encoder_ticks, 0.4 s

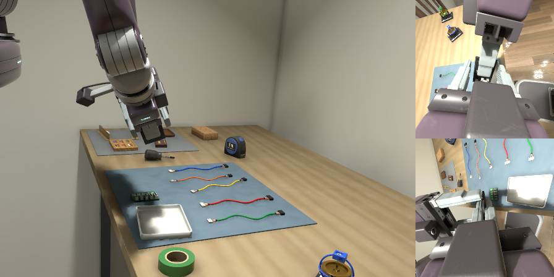R joints 8 11 67 83 84 44 -92, 428 -86 196, 26 66 -70, 22 -75 -62, 8. L joints -18 42 18 113 -59 -48 -19, 425 -79 206, 23 -75 -63, -94 0 -34, 58. Torso joints 825. Camera 377 -860 387, 20 95 -25, 98 -19 7
2140,2172,2815,2994,3005,2549,1000,8,1845,2529,2255,3334,1372,1504,1831,58,825

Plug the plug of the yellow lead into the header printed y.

2142,2171,2815,2997,3010,2550,1007,0,1938,2559,2292,3326,1401,1493,1771,58,825
